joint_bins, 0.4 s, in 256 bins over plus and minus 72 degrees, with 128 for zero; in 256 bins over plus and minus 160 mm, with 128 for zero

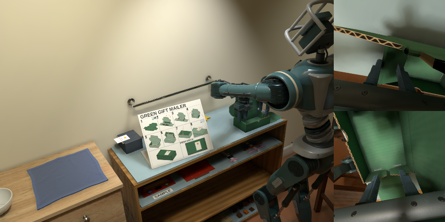R joints 68 34 -92 101 68 -80 -19, 422 -117 834, 3 0 -100, 100 -3 3, 45. L joints 79 23 -105 95 77 -73 74, 424 67 837, 1 2 -100, -4 -100 -2, 34. Torso joints 424. Base. Camera -777 1234 1765, 79 -42 -46, -50 -86 -7

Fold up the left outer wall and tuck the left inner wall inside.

130 129 129 131 127 127 130 108 134 130 132 136 132 121 130 74 129 128 128 128
